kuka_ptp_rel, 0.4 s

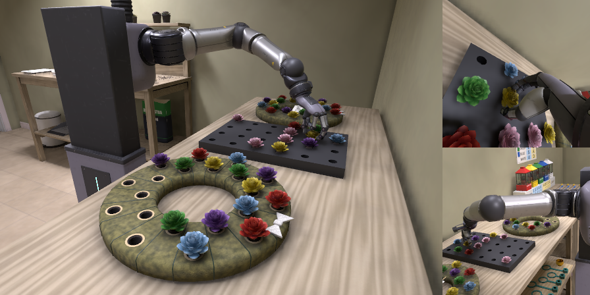R joints 101 28 -78 104 92 -34 -12, 101 -636 908, -1 0 -100, -54 -84 0, 42, tips 13 13 105, 20 68 105, 5 67 105, -8 34 54. Torso joints 767. Base. Camera -698 -695 1177, 84 38 -39, 41 -91 1

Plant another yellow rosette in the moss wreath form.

PTP_REL {A1 3.59, A2 -1.73, A3 -8.03, A4 1.84, A5 -6.30, A6 -5.28, A7 2.77}
GRIP(24.8)
SET_index({index_x 0.4, index_y -2.2, index_z 0.1})
SET_middle({middle_x 0.0, middle_y -1.0, middle_z -0.9})
SET_ring({ring_x 0.0, ring_y 0.0, ring_z -2.9})
